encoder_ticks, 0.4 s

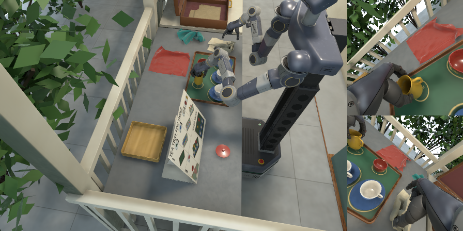R joints 27 14 31 123 26 -112 -44, 332 -395 172, 0 0 -100, 100 -1 0, 62, tips 15 -6 124, 15 99 125, 6 44 74, -10 40 66, -21 39 60. L joints 5 57 -81 81 20 -82 75, 513 -56 99, -1 1 -100, -100 0 1, 43, tips 15 -17 124, 24 -75 125, 6 -75 126, -10 -43 56, -22 -41 51. Torso joints 631. Base. Camera 486 1101 1270, 10 -56 -82, -99 -17 0
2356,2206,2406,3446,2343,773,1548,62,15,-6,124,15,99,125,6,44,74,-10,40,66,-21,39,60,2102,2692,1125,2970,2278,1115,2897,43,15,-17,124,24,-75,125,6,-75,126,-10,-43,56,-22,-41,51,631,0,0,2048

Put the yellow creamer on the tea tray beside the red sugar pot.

2356,2206,2407,3446,2343,773,1547,62,15,-6,124,15,98,125,6,44,73,-10,40,65,-22,39,59,2096,2682,1121,2956,2267,1130,2903,28,16,-35,121,23,-66,124,6,-65,123,-10,-43,56,-21,-41,52,631,0,0,2048
